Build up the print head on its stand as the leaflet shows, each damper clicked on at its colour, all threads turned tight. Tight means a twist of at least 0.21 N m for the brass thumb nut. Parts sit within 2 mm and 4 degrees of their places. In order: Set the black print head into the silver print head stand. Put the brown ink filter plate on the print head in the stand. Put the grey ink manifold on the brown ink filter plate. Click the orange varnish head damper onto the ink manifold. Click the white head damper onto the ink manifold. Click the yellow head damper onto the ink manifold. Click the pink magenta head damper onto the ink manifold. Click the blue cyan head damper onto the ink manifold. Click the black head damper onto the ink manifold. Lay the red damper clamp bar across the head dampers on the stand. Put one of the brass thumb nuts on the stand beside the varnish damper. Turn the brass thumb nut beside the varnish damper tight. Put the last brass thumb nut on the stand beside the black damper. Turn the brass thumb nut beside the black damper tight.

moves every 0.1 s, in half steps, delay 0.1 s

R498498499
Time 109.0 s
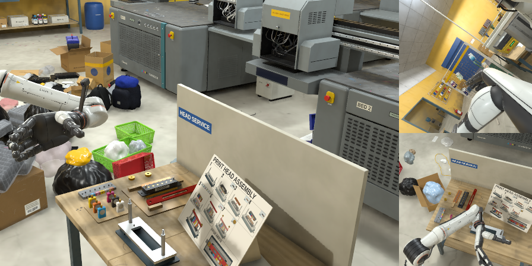C522 R406622544528493404404503472136t521485675i530648677m506649678r482650673l460647646e321605602

Ri499500500m500498500
Ri497500500m500473498r500485502l500497502
Ri494500500m501437479r501441491l502469509
Ri493500499m502422446r502416458l509424494
Rm503444439r503429424l511413454
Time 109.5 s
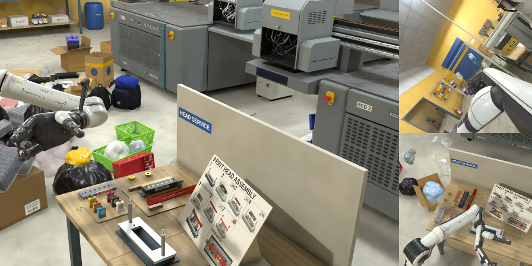C522 R406622544528493404404503472119t521485675i525648677m506601667r483609671l461627653e321605602

Rm502476456r501467433l506445432
Rm501495483r501494465l502484451
Rm500498491r501500492l499502479
Rm500500493r501500498l501502495
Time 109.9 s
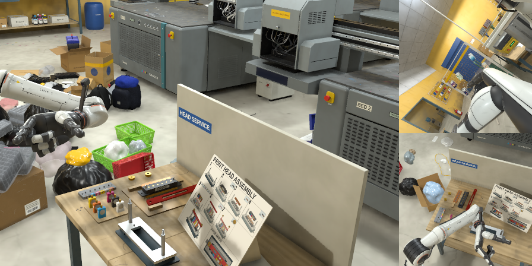C522 R406622544528493404404503472097t521484675i522643678m509562612r485557596l469554590e321605602

Rl501501496 B503497500
B511490500
Rr500500499 B521481500
Rl500500499 B530472500
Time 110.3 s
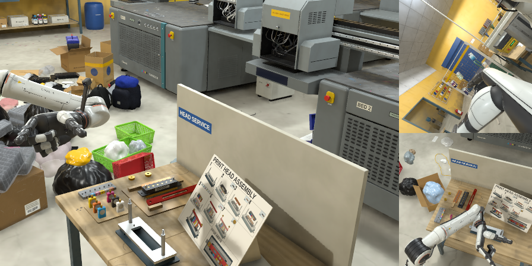C522 R409622543528493404404503471097t521484675i522643678m509562605r486557594l470555586e323605600

B538465500
B542461500
B544460500
B542462500
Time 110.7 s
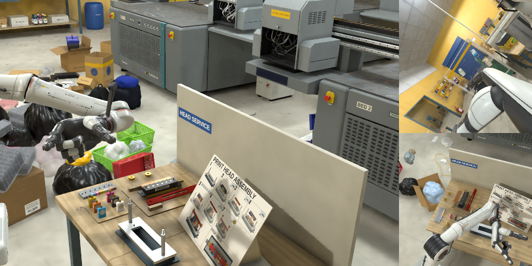C522 R431622534528493404404503471097t521484675i522643678m509562605r486557594l469555585e343605592

B539465500
B533470500
B524478500
B513487500
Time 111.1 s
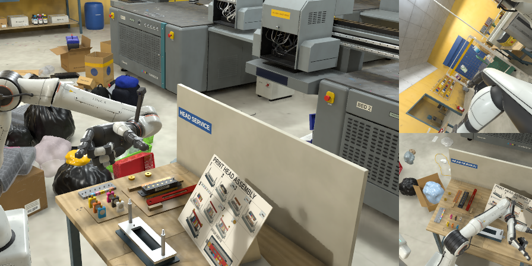C522 R452623525528493404404503472097t521484675i522643678m509562605r486557594l469555585e365605584

hold
R494498503
hold
hold
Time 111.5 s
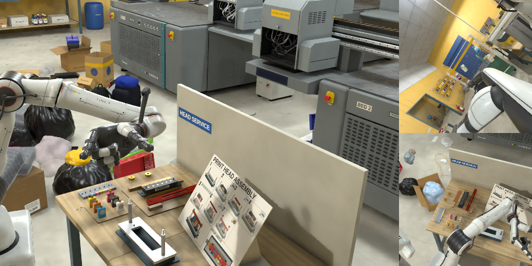C522 R453622524528493404404503472097t521484675i522643678m509562605r486557594l469555585e369605582

hold
hold
hold
R509494514501494507500t500504501i499497500
R521490529501488514500t500510501i499492500
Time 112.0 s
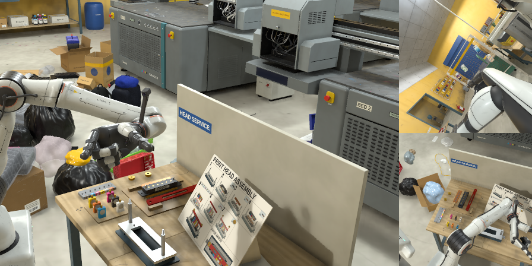C522 R454622524528493404404503472097t521484675i522643678m509562605r486557594l469555585e369605582

R530486545501482519500t500513501i500492500
R537484554501476523500t500513500i500494498
R539484559502474526500t500512500i500492499
R538484561502474526500t500513500i500489500
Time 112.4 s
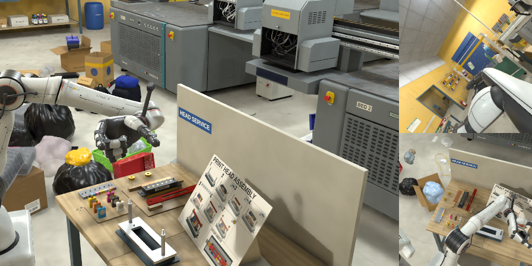C522 R461620534541499409409490459078t522498677i521633678m509562605r486557594l469555585e367604584

R535486562499474527500t500513500i500487500
R534490563499474527500t500512500i500488500
R533492565499474527500t500511500i500489500
R532492567498474529500t500510500i500488500
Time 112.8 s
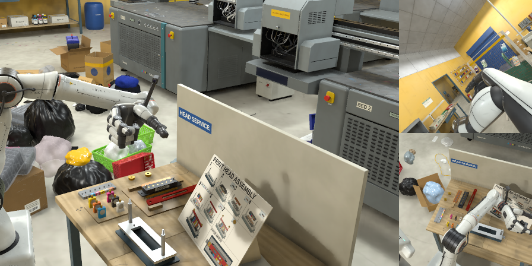C522 R471618548556510418422473444055t522514677i521618678m509562605r486557594l469555585e364604587

R529494565498474529500t500510500i500489500
R526494566498474526500t500509500i500495500
R524498565498474526500t500501500i500497500
R523500567498472526500t500511499i501486498m500500497r500501497l501500497
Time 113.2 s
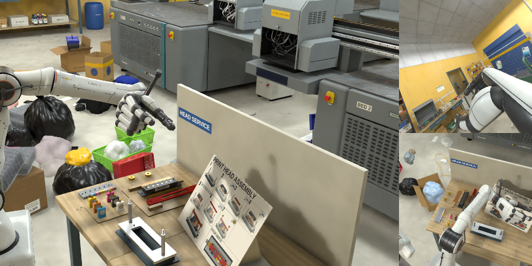C522 R478618564567522429441457432036t522526677i521606678m509562605r486557594l469555585e361603588

R521500568498472526500t500502500i500498500m500500501r500501500l501500500
R516502568497474528500t500509499i500492499m500500499r500500499l501500499
R516506568495474527500t500497501i499506501m500500502r500500502l500500501
R514508568496472525500
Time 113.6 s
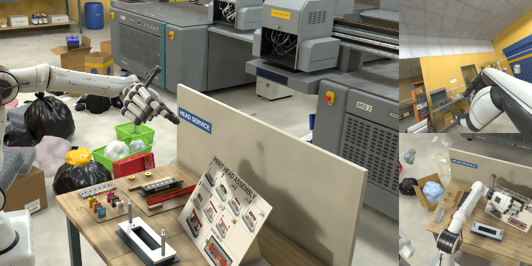C522 R484619580573535441465445424028t522532676i522600678m509561605r486557593l470555584e358602589

R512510567496472525500l500500501
R509510568495472527500t500498500
R507512567495472527500i500501500
R505512568496472525500
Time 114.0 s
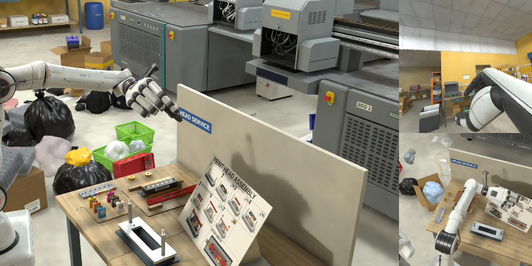C522 R487622596575548454492437423032t522529677i521603678m509561605r486557594l470555585e355602590

R503514567496472525500
R501516566496470525500
R498518567496470525500
R495520565494472524500
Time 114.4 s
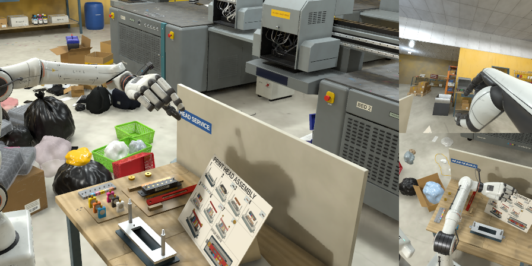C522 R488626612572560466520435427033t522529677i522604678m509561605r486557594l470555585e353601589

R492522566494470524500
R492522566495470522500
R490522565495470522500
R488526566495470522500
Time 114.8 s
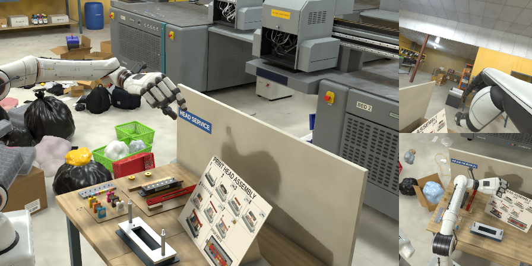C522 R487632628566571477546437437033t522529677i522604678m509561605r486557594l470555585e351601589

R484526564495468522500
R482526563496468520500
R481526562496468520500
R479528561496468520500
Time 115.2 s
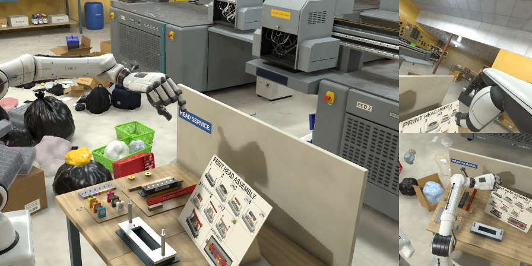C522 R484639644558581487569444454033t522529677i522604678m509561605r486557594l470555585e350601589

R478530563494468520500
R476530562495468518500
R474532561498468517500
R473532560498466517500
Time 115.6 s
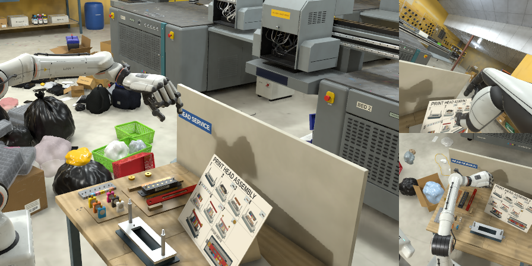C522 R479646659547588494585453475033t522529677i522604678m509561605r486557594l470555585e349601589

R473532560498466517500
R473534560498466517500
R472536557499466515500
R470538557499466515500
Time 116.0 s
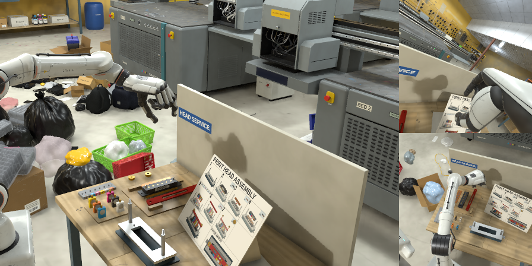C522 R472654673536593501593464499033t522529677i522604678m509561605r486557594l470555585e350601590

R470540557500464513500
R473542556501464512500
R472546553501464512500
R473552551501464512500
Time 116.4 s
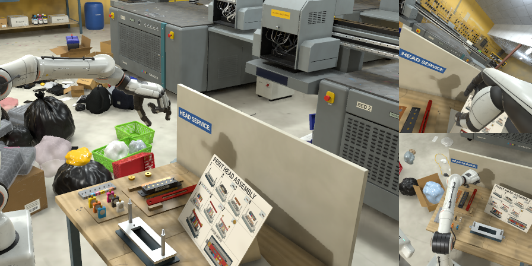C522 R465664687526596506593473525033t522529677i522604678m509561605r486557594l470555585e351602592

R476558549503466511500
R479560543504468509500
R486554531503474506500
R491542520503482504500
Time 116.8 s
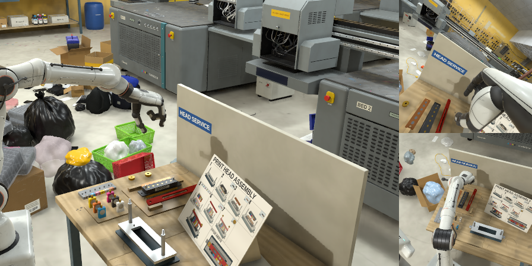C522 R459677699516598511585480549033t522529677i522604678m509561605r486557594l470555585e355603596

R495524509504490502500
R498508499
hold
hold
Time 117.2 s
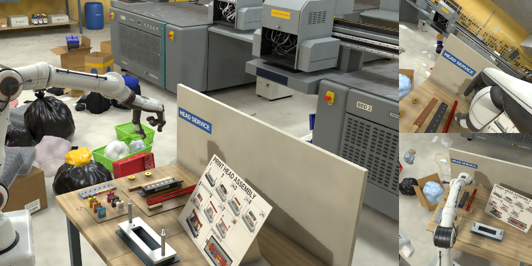C522 R458683703514598513581481556033t522529677i522604678m509561605r486557594l470555585e357604597

hold
hold
R497496496
R497496494
hold
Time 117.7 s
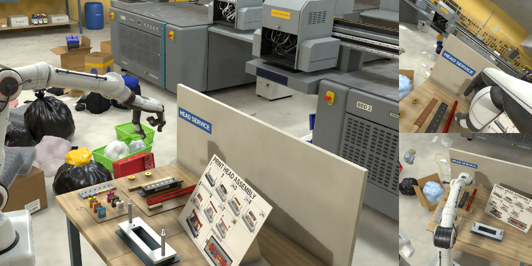C522 R458683702514598513581481556033t522529677i522604678m509561605r486557594l470555585e357604597

hold
hold
R499502497
R499510497e502512501
R499522497e502528501
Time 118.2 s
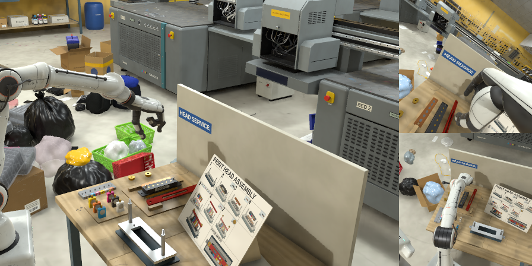C522 R458683702514598513581481556033t522529677i522604678m509561605r486557594l470555585e357603597

R499534497e500540500
R499544497e502544501
R499552497e504544502
R499548497e502542501
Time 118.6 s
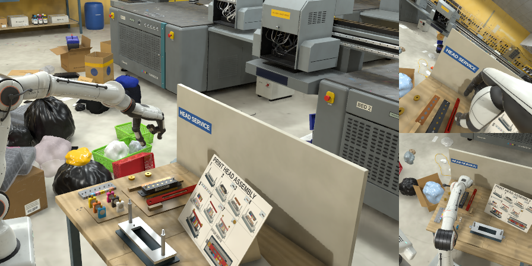C522 R458692702514598513581481556033t522529677i522604678m509561605r486557594l470555585e357611597

R497540496e500540500
R497536496e500540500
R499536497e502540501
R499538497e502540501
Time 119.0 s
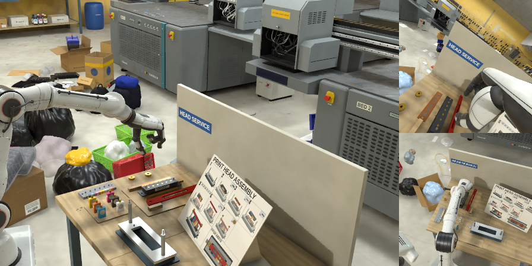C522 R458702702514598513581481556033t522529677i522604678m509561605r486557594l470555585e357620597

R499538497e502540501
R499536497e500540500
R499536497e500540500
R497536496e500540500
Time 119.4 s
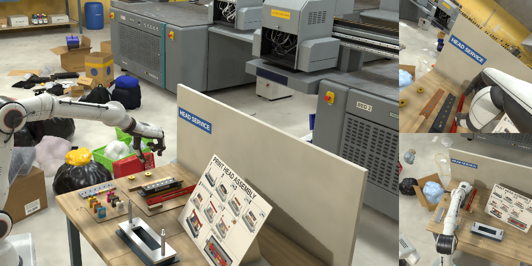C522 R458711702514598513581481556033t522529677i522604678m509561605r486557594l470555585e357629597

R497536496e500540500
R499534497e500540500
R499530497e500540500
R499518497e500532500
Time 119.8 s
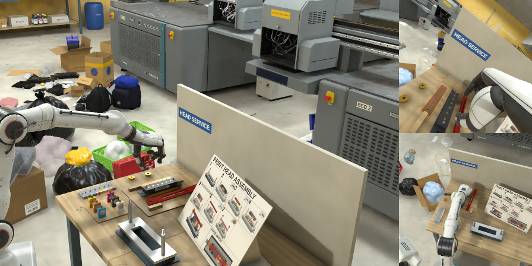C522 R458720702514598513581481556033t522529677i522604678m509561605r486557594l470555585e357638597

hold
hold
hold
hold
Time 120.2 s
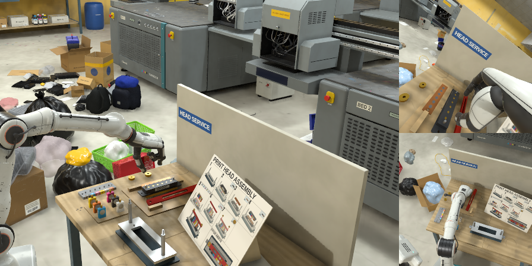C522 R458721702514598514581481556033t522529677i522604678m509561605r486557594l470555585e357642597

hold
R502504501496492500500
R506510506492482498500
R505512507491474495500
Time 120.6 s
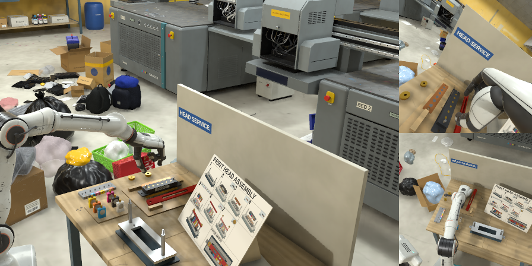C522 R458722703513598512578482560033t522529677i522604678m509561605r486557594l470555585e357642597

R504510505489468494500
R504506505489466492500
R503506506490466493500
R504508505490466493500
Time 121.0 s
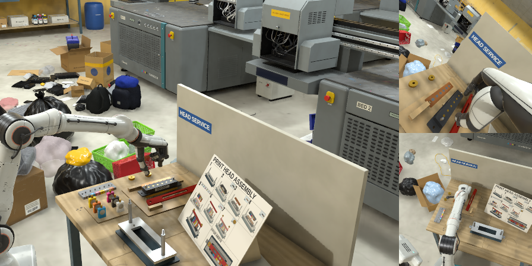C522 R460724704517598506561485578033t522529677i522604678m509561605r486557594l470555585e361644600

R504508505491466491500
R503506504492466489500
R501508503492466489500
R503506504492466489500
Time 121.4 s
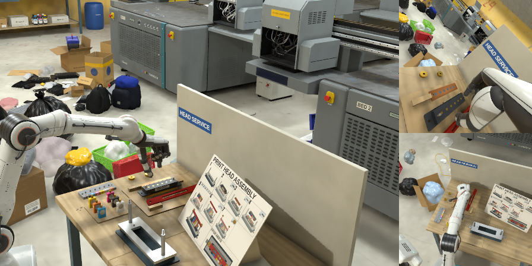C522 R461727706523597503537488592033t522529677i522604678m509561605r486557594l470555585e364645602

R503508504492466489500
R502508501495466488500
R502508501496466486500
R502508501496466486500
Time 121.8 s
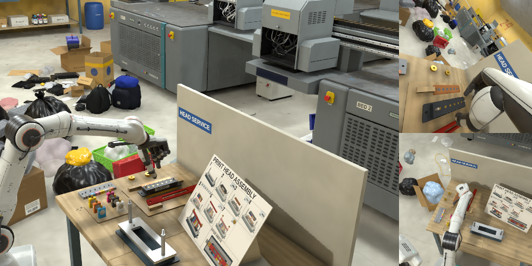C522 R462728707531595505511492599033t522529677i522604678m509561605r486557594l470555585e368647603

R504508502496466486500
R504508500499466486500
R502510501500466487500
R502510501500466487500
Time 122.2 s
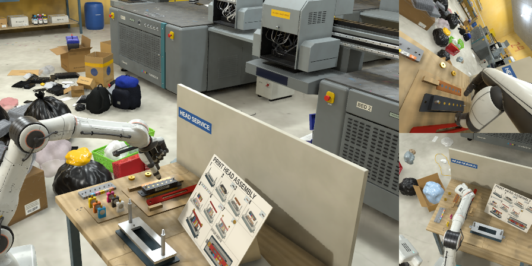C522 R463731708540591512483495598033t522529677i522604678m509561605r486557594l470555585e371648604

R503508499500466487500
R504508497501466485500
R502512496503466486500
R502516496504468488500
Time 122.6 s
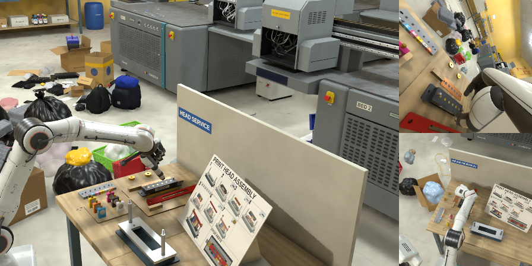C522 R464733709546586523457498590033t522529677i522604678m509561605r486557594l470555585e374650605

R504518497504472488500
R503526499501484494500
R501532498
R499520497500500500500
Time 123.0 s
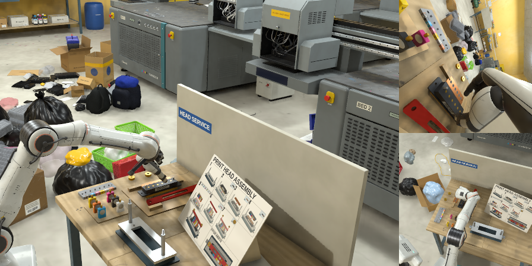C522 R465738710547582533443500582033t522529677i522604678m509561605r486557594l470555585e378652606

hold
hold
R499498497
hold
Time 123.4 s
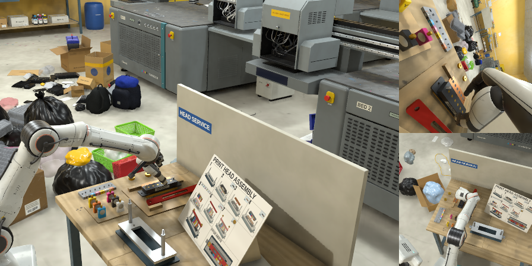C522 R465740710547582533443500582033t522529677i522604678m509561605r486557594l470555585e378652606

hold
hold
R498516499
R498536499
R498546499
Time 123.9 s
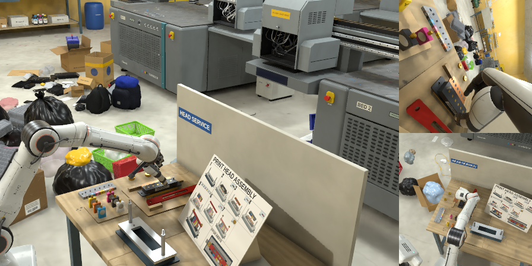C522 R465741710547582532443500582033t522529677i522604678m509561605r486557594l470555585e379653607

R499540497501498498500
R497524496
hold
R499496497
